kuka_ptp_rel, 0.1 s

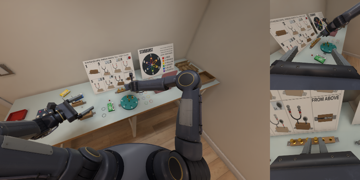R joints -4 58 30 90 69 -33 82, 633 52 75, 68 27 -68, 37 -93 0, 22. L joints 58 3 2 131 73 71 24, 368 301 204, 77 -59 -24, -63 -77 -12, 110. Torso joints 512. Base. Camera 51 1 673, 66 -1 -75, -1 -100 0

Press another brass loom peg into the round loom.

R: PTP_REL {A1 -0.05, A2 0.06, A3 -0.03, A4 -0.19, A5 0.39, A6 0.03, A7 -0.40}
